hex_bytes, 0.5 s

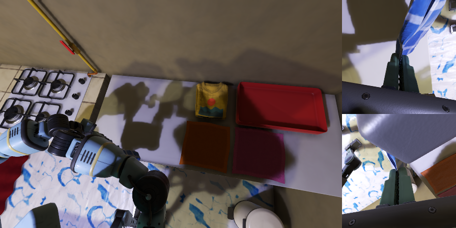R -325 653 88, 28 96 0, 52 -15 84, 3. L -437 734 173, 28 96 0, -51 15 -85, 4. Base. Camera 898, -10 93 35, 99 11 0

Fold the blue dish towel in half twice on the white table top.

83961472C9BD62D9CEF7A7CF9238246469CB9D3F75800800800
